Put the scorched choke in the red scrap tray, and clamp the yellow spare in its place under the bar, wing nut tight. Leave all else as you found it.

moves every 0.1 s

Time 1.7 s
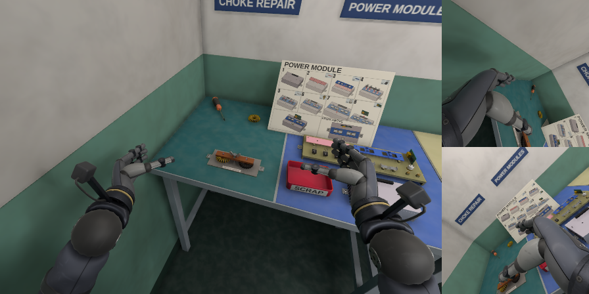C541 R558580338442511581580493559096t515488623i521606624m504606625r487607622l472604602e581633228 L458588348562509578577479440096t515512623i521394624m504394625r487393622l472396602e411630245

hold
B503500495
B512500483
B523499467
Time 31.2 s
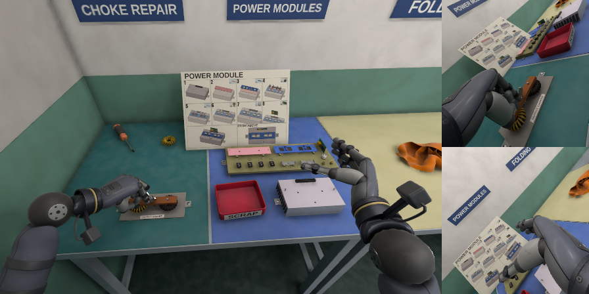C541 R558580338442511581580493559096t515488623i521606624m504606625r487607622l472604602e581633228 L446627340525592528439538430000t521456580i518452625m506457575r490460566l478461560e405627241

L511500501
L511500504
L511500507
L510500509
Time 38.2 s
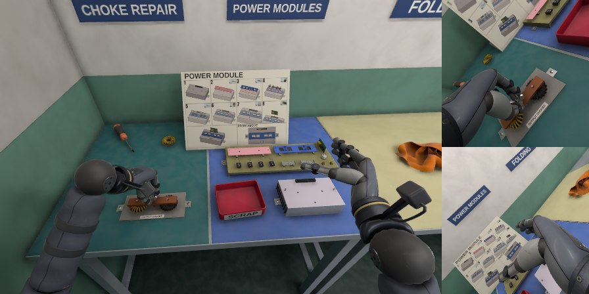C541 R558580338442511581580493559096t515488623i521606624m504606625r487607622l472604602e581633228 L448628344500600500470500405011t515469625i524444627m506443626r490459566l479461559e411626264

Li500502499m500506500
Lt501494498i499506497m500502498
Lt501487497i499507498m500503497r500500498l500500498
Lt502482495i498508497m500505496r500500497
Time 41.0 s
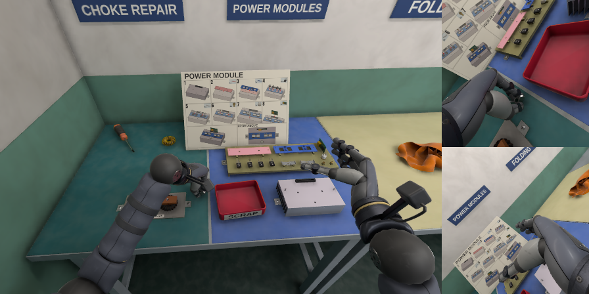C541 R558580338442511581580493559096t515488623i521606624m504606625r487607622l472604602e581633228 L483637356500600499455499411006t515467624i524449626m506444625r490457556l478458551e429625279

hold
hold
L500502500t501492498i499504499m500504498
Lt500499500i500499500m500501500
L500502500500500500500t500501500i500498500m500498500
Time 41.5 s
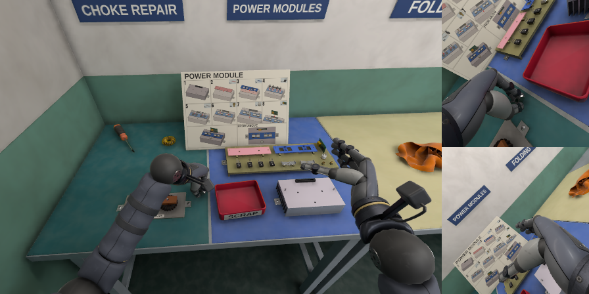C541 R558580338442511581580493559096t515488623i521606624m504606625r487607622l472604602e581633228 L483637356500600500455500411007t515468625i525448626m506444626r490457556l478458551e429625279

L499501500t500503500i500495501m500497500
L499498499t500504500i501493501m500496500
L499494499t501508500i501488499m500492500r500501502l500501501
L500487500t501515500i500478500m500485500r500500504l501503503
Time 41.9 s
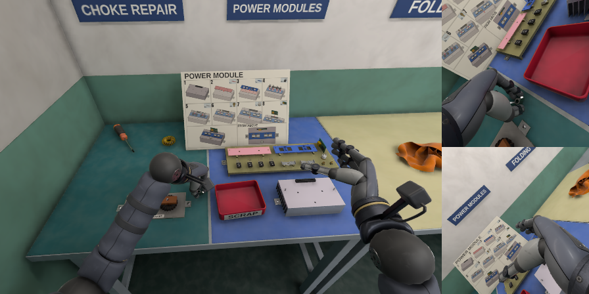C541 R558580338442511581580493559096t515488623i521606624m504606625r487607622l472604602e581633228 L483635356500600499455499411020t515474625i525441627m506437625r490458557l478459552e429625279

L500482500t500520500i499475498m500479500r500501503l501502505
L496478499500498500500t500516500i499478499m500481500r500502506
L491475497500496500500t500507500l500500502
L484477495500493500500r500500503l500500502
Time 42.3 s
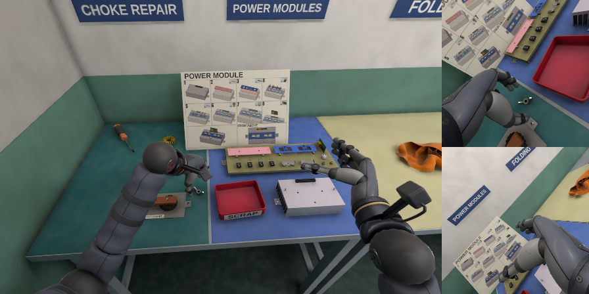C541 R558580338442511581580494559096t515488623i521606624m504606625r487607622l472604602e581633228 L480625355500600500459500409060t515491625i524416625m506416626r490460563l478461556e429623282

L476482492500490500500i500499500r500500502
L467489489500487500500r500500502l501500502
L461494487500484500500
L458499487499482501500l500500502e487506482
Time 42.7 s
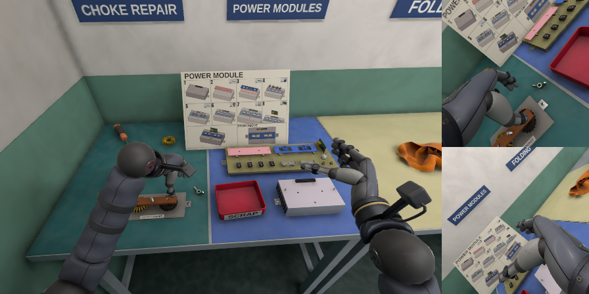C541 R558580338442511580580493559096t515488623i521606624m504606625r487607622l472604602e581633228 L465621350501600500479500402060t515491625i524416626m506415626r490459565l479461558e424624279

L459502487499483501500r500500501
L464505488500485500500l500500501
L471507490500488500500
L479506493500491501500
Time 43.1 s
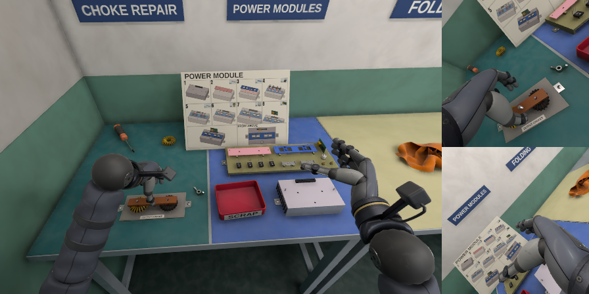C541 R558580338442511580580493559096t515488623i521606624m504606625r487607622l472604602e581633228 L451623346501600500500500400060t515491625i524416626m506415626r490459566l478461559e419626270

L487505496500494501500
L494504498
hold
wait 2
L500502500t500496500i500505500m500505500
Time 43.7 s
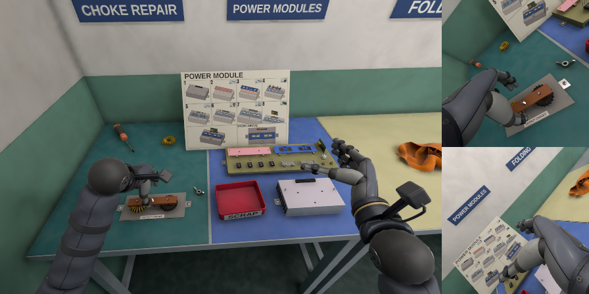C541 R558580338442511581580493559096t515488623i521606624m504606625r487607622l472604602e581633228 L448624345500600500504500400060t515491625i524416626m506415626r490459566l479461559e417627268

L500506500
L500509499i500505500m500505500
L500511499t500496500i500505500m500505500
L500512499i500505500m500505500
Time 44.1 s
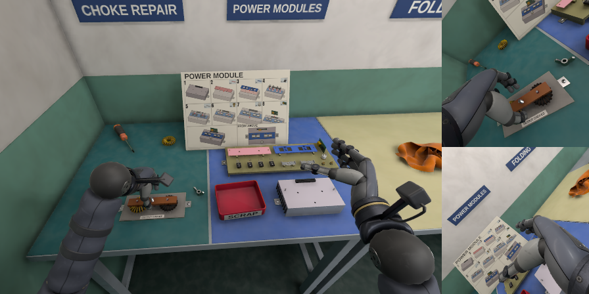C541 R558580338442511581580493559096t515488623i521606624m504606625r487607622l472604602e581633228 L448628345500600500504500400050t515487625i524422626m506421626r490459566l479461559e417628265

L501511500t500496500i500505500m500505500
L501509500t500496500i500506500m500505500
L500506500t500496500i500505500m500505500
L500503500t500495500i500506500m500505500
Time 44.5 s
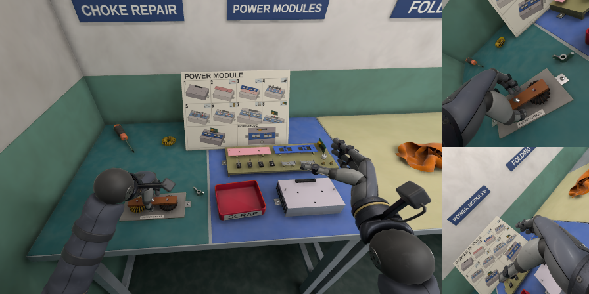C541 R558580338442511581580494559096t515488623i521606624m504606625r487607622l472604602e581633228 L448632345500600500504500400038t515482625i524429626m506428626r490459566l479461559e417629262

Lt500495500i500506500m500506500
Lt500494500i500506500m501506500
Lt500494500i500506500m501506500
Lt499494500i500506500m500506500
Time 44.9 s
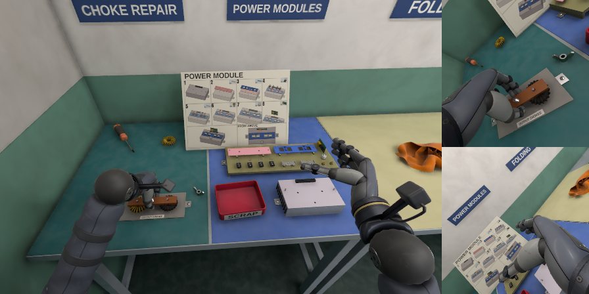C541 R558580338442511581580493559096t515488623i521606624m504606625r487607622l472604602e581633228 L448632345500600500504500400025t516475625i524436626m507435626r490459566l479461559e417629262

Lt499494500i500506500m500506500
Lt500499499i500501499m500506499
Lt501492498i499504498m500503498r500500499
Lt501485496i499507498m499505497r500500497l501499498
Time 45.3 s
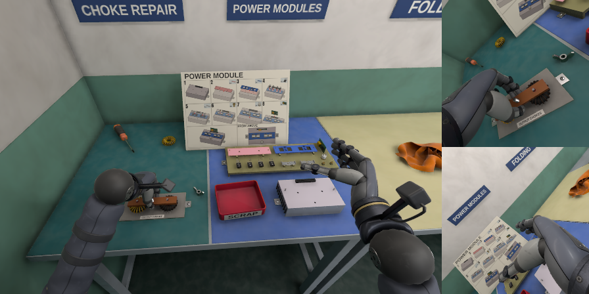C541 R558580338442511581580493559096t515488623i521606624m504606625r487607622l472604602e581633228 L448632345500600500504500400021t515475625i524438626m507439626r490459566l479461559e417629262

Lt502479494i498510497m499507496
Lr500500497l501500497
Lm500509497r500500497l500500498
Lt501481495i499510497l500500498
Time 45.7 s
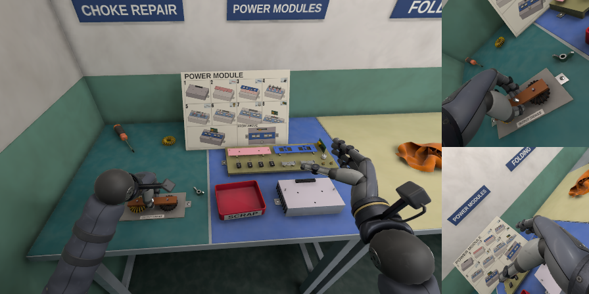C541 R558580338442511581580493559096t515488623i521606624m504606625r487607622l472604602e581633228 L448632345500600500504500400019t515472624i523438626m506439625r490460562l479461556e417629262

L500498500r500500497l500500498
L500496500
L500493500m499509496r500499497l500499498
L500491500
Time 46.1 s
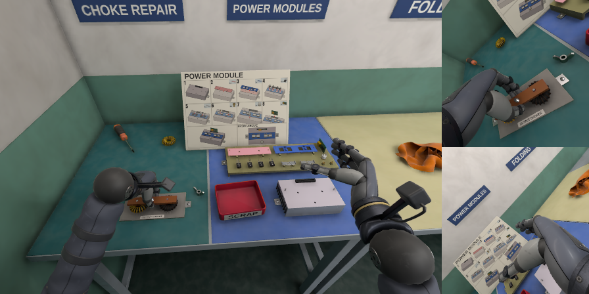C541 R558580338442511581580494559096t515488623i521606624m504606625r487607622l472604602e581633228 L448631345500600500504500400019t515472625i524438626m507438626r490459559l479460554e417628263

L500488500r500499497l500499498
L500486500
L500485500499500500500
L500486501r499499499l500499499
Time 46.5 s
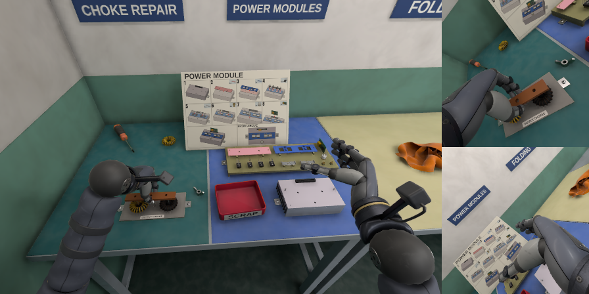C541 R558580338442511581580493559096t515488623i521606624m504606625r487607622l472604602e581633228 L448626345500600500504500400019t515472625i524439626m506439626r490459557l478459552e417627267

L500488505
L499491511
L499496520
L499500529
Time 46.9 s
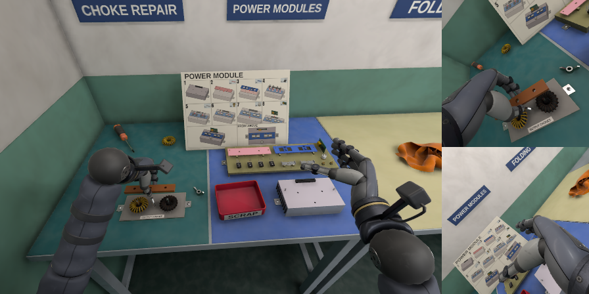C541 R558580338442511581580493559096t515488623i521606624m504606625r487607622l472604602e581633228 L448621350500600499504499400019t515472625i524439626m506439626r490458556l478458551e418625273

L498506537
L498512541
L498518537
L499521530
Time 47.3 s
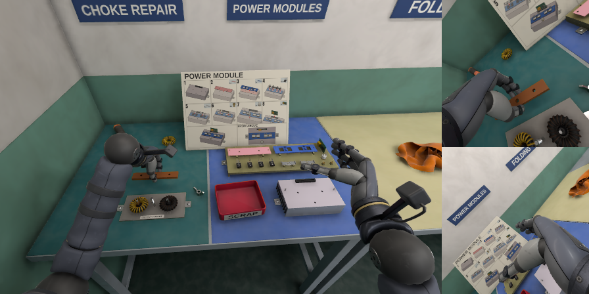C541 R558580338442511581580494559096t515488623i521606624m504606625r487607622l472604602e581633228 L447625364500600499504499400019t515472625i524439626m506439626r490458556l478458551e421622281

L499523520
L499522512
L500517505
L500510502t503481495r500499500
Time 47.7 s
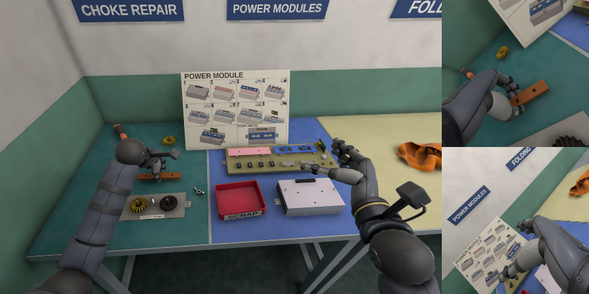C541 R558580338442511581580494559096t515488623i521606624m504606625r487607622l472604602e581633228 L447635372500600499504499400019t515472625i524439626m506439626r490458556l478458551e422622281

L500506500
L500503500
hold
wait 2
Rr500499500
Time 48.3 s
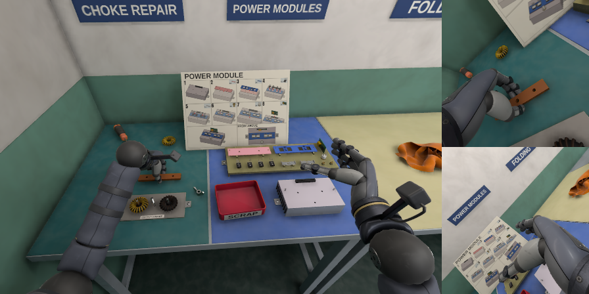C541 R558580338442511581580493559096t515488623i521606624m504606625r487607622l472604602e581633228 L447637373500600499504499400019t515473625i524439626m506439626r490457556l478458551e422622281

Ri501500500m501500500r500480501l501492504
Ri502500500m502500500r501448487l503463506
Ri502500500r502438457l507439486
Rr502459447l506447460
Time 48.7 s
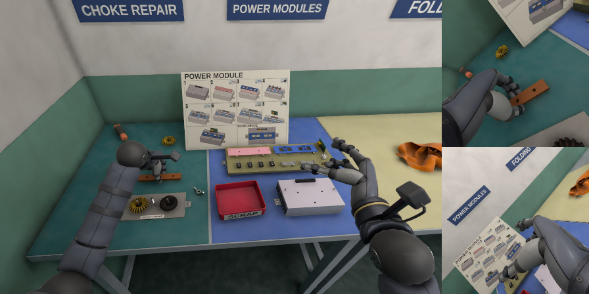C541 R558580338442511581580493559096t515488623i523605624m506606625r488554606l475564607e581633228 L447637373500600499504499400019t515473625i524439626m506439626r490457556l478458551e422622281

Rr502486461l505474456
Rr501499487l500496474
Rr500500498l500500492
R500500501t500504501i500493501m500496500r500500497l500501495 L500502499t501485496i499508498m500507497
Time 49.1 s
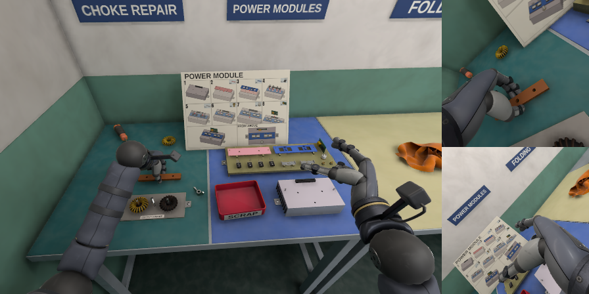C541 R558580338442511581580493559096t515488623i523606624m506606625r490540569l479539564e581633228 L447637373500600499504499400019t515473625i524439626m506439626r490457556l478458551e422622281

R500500506m500495500 Lt500495499i500503499m500502499
R499501513500499499500t500504501m500495500 L500503500t500501500i500499500m500499500
R493504518499498497500t500504501i501500500m501500500 L501502500t500502500i500498500m500498500
R486507519497496495500t500509502i500496501m500497501r500500499l500500499 L501501500t500503500i500496500m500497500
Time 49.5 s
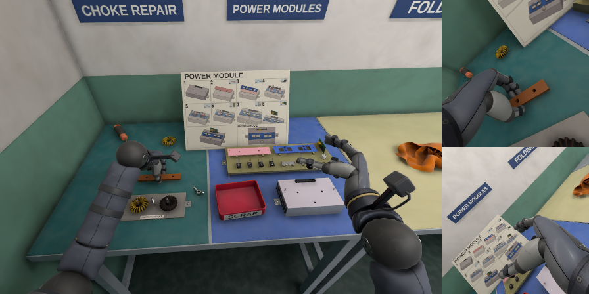C541 R556581344440514579579492561092t515494625i524599625m506602625r490540566l479539560e581632233 L447637373500600499504499400022t515475625i524438626m507437626r490457556l478458551e422622281

R476511516496494492500t500503500i500499500m500497500r500501500 L500498500t500504500i500495500m500496500
R466515511495492490500t500506501i500496501m500496500 L500493500t500511500i500485500m500486500r500502503l501502502
R459517502494491488500t500514502i500493501m500492500r500500498l501500497e502498515 L499484500t500514499i500482499m500482499r500503504l500501503
R454518495494490486500t500497500i500502500m500500499r500500501l501500500e502498513 L498477500t500510499i500487499m500487499r500502506l501502506
